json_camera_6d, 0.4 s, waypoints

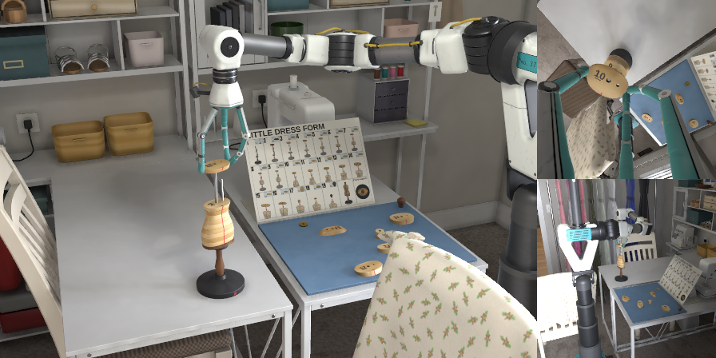R -101 -47 1616, 1 92 39, 74 -27 62, 49, tips 0 -83 200, 5 2 200, -4 2 199. Base. Camera 1698, -1 -92 -39
{"arm": {"position": [-0.101, -0.047, 1.616], "rotation": [-0.673, -0.283, 0.683, 0.739, -0.271, 0.616], "gripper": 0.049, "thumb": [0.000, -0.083, 0.200], "index": [0.005, 0.002, 0.200], "middle": [-0.004, 0.002, 0.199]}, "base": [0.000, 0.000, 0.000]}

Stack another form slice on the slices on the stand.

{"arm": {"position": [-0.100, -0.012, 1.630], "rotation": [-0.673, -0.283, 0.683, 0.739, -0.270, 0.617], "gripper": 0.048, "thumb": [0.000, -0.075, 0.202], "index": [-0.007, -0.004, 0.195], "middle": [0.007, -0.004, 0.195]}, "base": [0.000, 0.000, 0.000]}
